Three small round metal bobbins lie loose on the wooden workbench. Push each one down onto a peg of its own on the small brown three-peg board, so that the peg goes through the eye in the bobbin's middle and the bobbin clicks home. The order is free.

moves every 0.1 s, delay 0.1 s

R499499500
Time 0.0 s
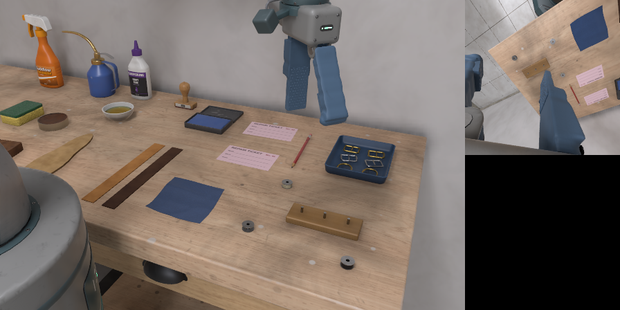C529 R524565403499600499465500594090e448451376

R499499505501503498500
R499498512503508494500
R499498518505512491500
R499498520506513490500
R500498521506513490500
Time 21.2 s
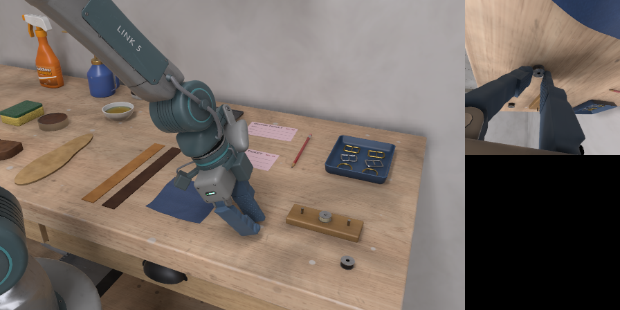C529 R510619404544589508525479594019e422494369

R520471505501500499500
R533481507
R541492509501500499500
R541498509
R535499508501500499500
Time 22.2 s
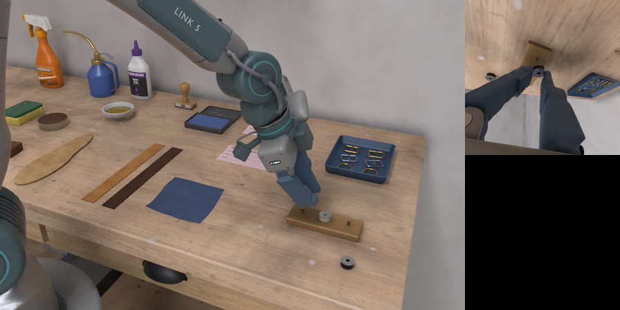C529 R535610411545589510525477594019e435496374

hold
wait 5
R499504500
R498510500
R498510500
R498505500
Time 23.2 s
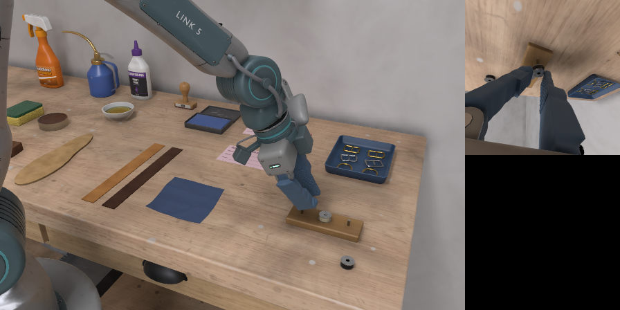C529 R535611411545589510525477594019e437497374

R499504500
R499506500
R499507499
R499507499
R500506500
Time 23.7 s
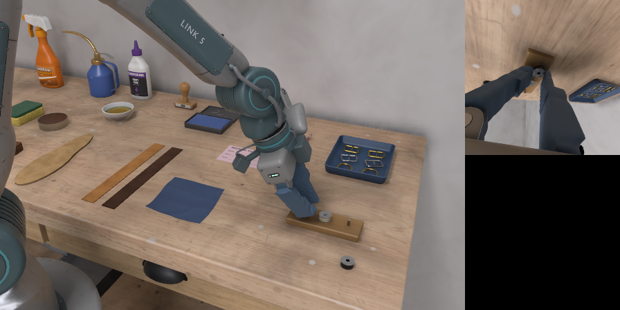C529 R535616411545589510525477594019e439497375

R501505500
R501506500
R501508500
hold
hold
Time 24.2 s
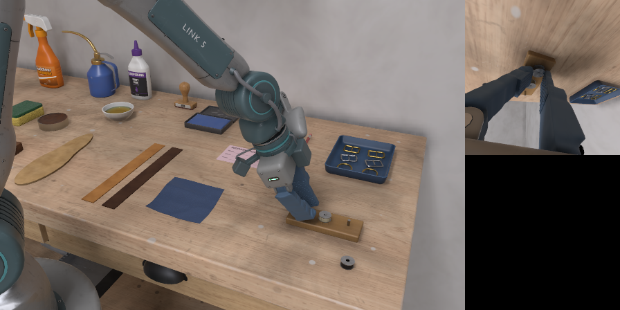C529 R535617411545589510525476594019e440498376

R500505500
R499501500500500500510
R499501500500500500508
hold
R498501498
hold
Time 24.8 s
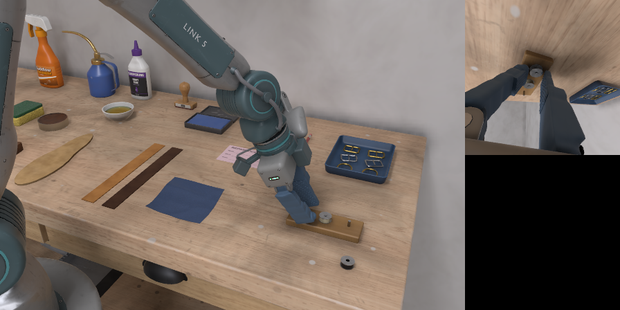C529 R535617411545589510525477594026e440498376

hold
R499493500
R500486499
R503479493
R506478483500499500500
R512484470499499500500
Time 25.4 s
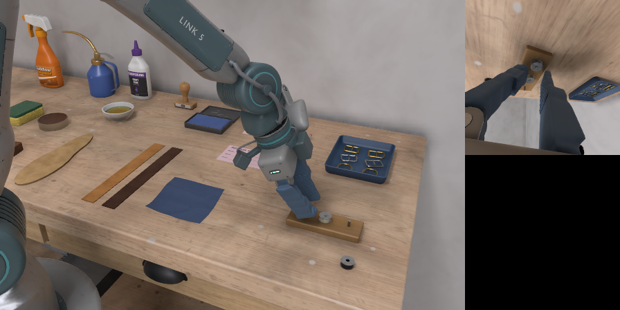C529 R535613410545589510525477594027e437497374

R517492460499499499500
R519498455498499499500
R519499456
R517504461498499499500
R513510467
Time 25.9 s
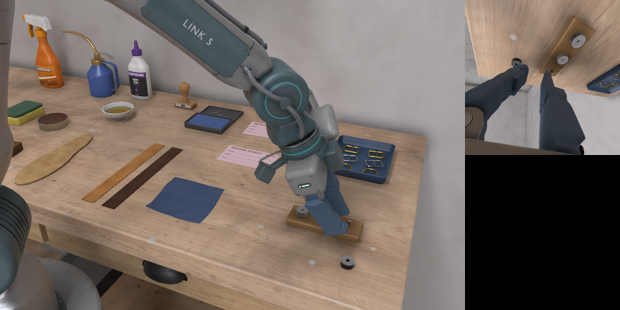C529 R544609391545589510523478595027e439497369

R508513479499499500500
R503511490
R500507497
R499502500
hold
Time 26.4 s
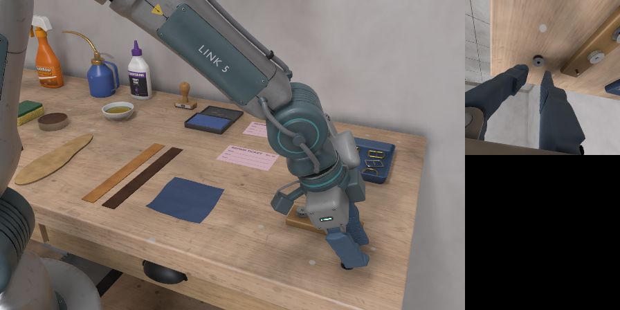C529 R549614381545589510521479595027e445499367

hold
R497506500
R496513501
R496515501
R498510500
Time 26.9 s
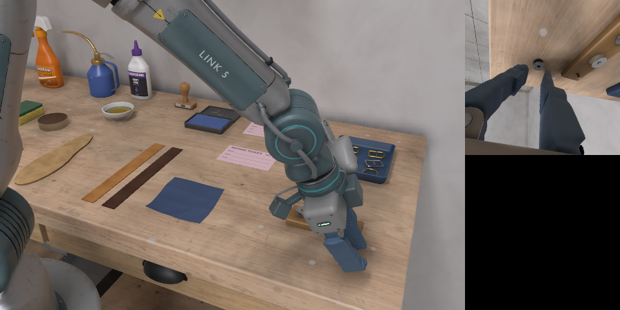C529 R548617381545589509521479595027e446499367

R499504500
R499501500
hold
R499499500500500500473
hold
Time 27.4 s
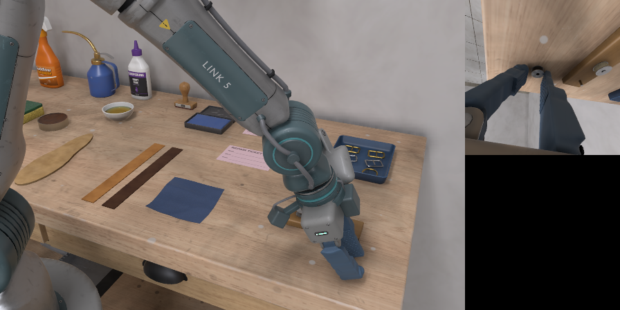C529 R548621382545589509521479595027e448500368

hold
hold
hold
hold
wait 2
R499488500
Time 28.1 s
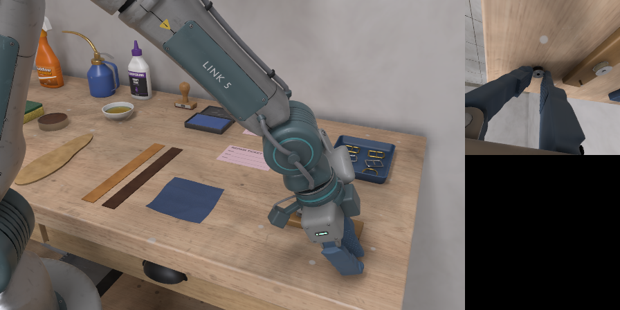C529 R548621382545589509521479595019e448500368

R500477503
R503471515501500499500
R508473528
R511483537501500500500
R512493539502500500500
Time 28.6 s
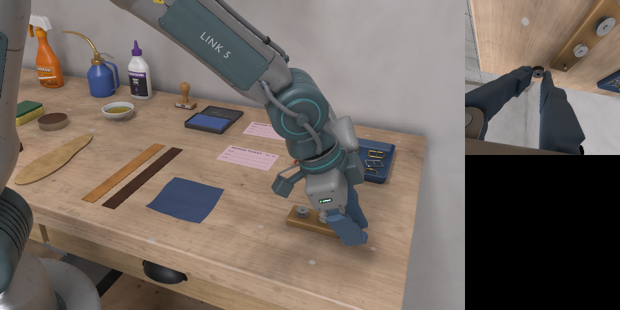C529 R550611387546588510522478595019e444498369

R510500531
R506501520
R502500510
hold
hold
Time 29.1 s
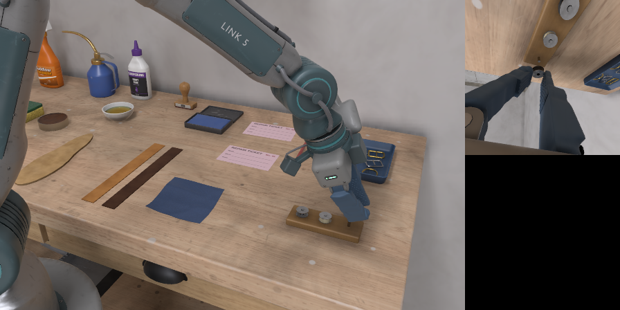C529 R554610401546588511522477595019e448500373

hold
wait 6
R497504502
R495509503
R496509502
R498505500
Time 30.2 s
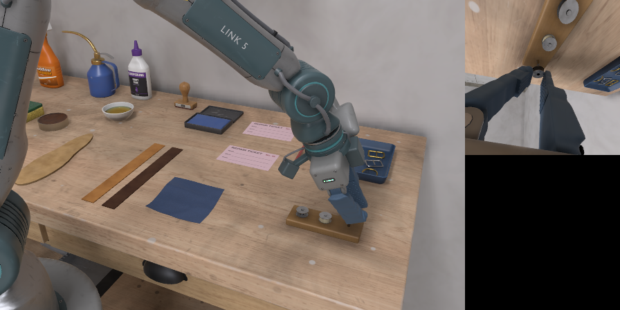C529 R553612402546588511522477595019e449500374

R499504500
R499506500
R499507500
R499507500
R500506500
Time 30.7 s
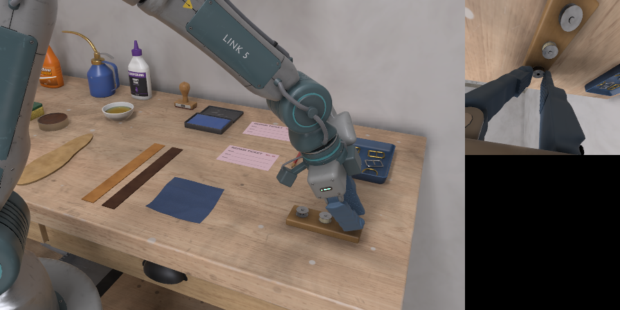C529 R553615402546588511522477595019e450501374

R500505500
R500506500
R501508500
hold
hold
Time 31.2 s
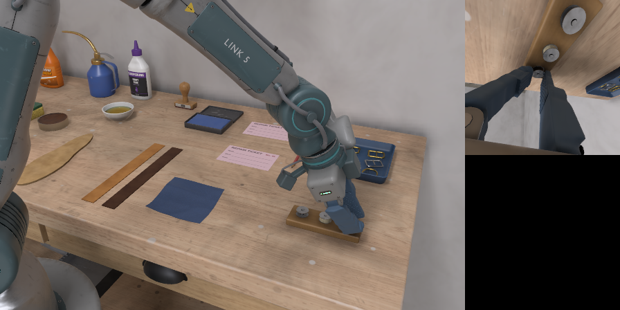C529 R553617402546588511521477595019e452502375

R500505500
R499501500500500500510
R499501500500500500508
hold
hold
hold
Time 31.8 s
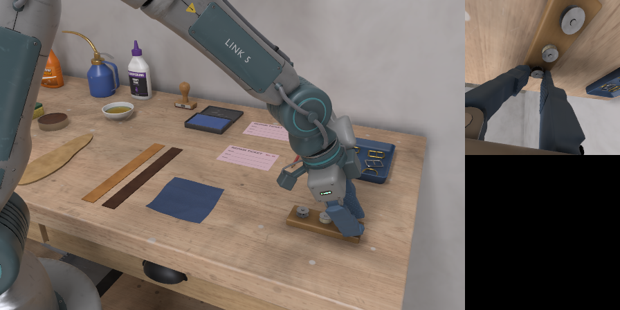C529 R553617402546588511522477595026e451502375

hold
R498493499
R497485500500500500505
R492473502
R483466504500500500525
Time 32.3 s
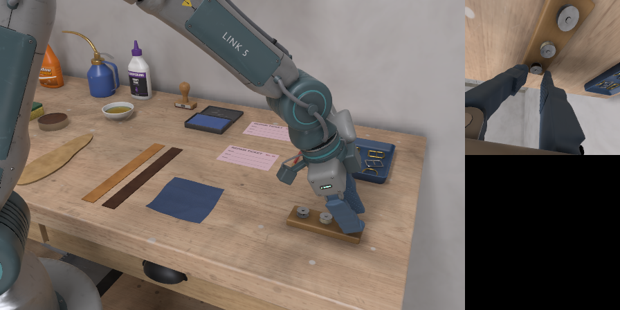C529 R553614402546588511522477595027e450501374

R471465506
R463472508500500500512
R468480508
R478488505
R489494503
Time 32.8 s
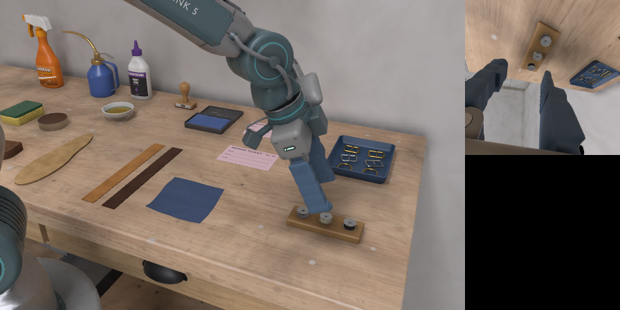C529 R538599405546588511522477595060e432495371

hold
hold
hold
hold
hold
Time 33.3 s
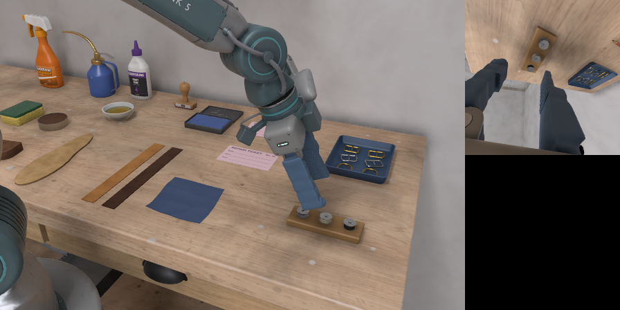C529 R537599406546588511522477595060e429495370

hold
hold
hold
hold
hold
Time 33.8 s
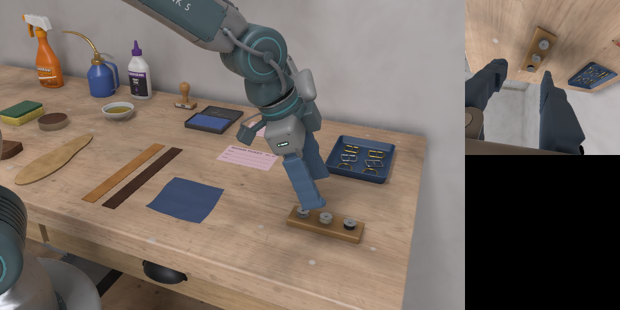C529 R537599406546588511522477595060e429495370

done
